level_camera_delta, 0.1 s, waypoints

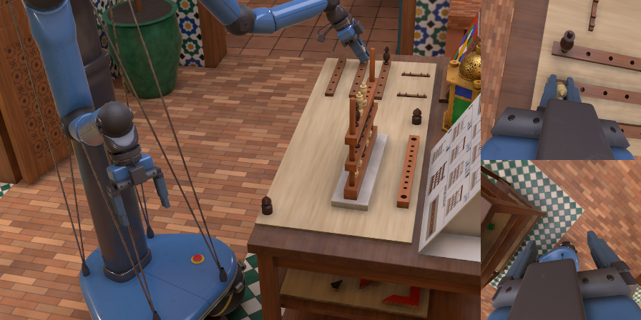R -296 923 1202, 16 96 -25, -84 0 -54, 94. L 330 994 2058, 51 85 -15, -29 1 -96, 18. Base. Camera 1890, -5 55 83, 100 8 0

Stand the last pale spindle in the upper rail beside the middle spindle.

R500500500500499500500 L500484499499501500482 B500500500
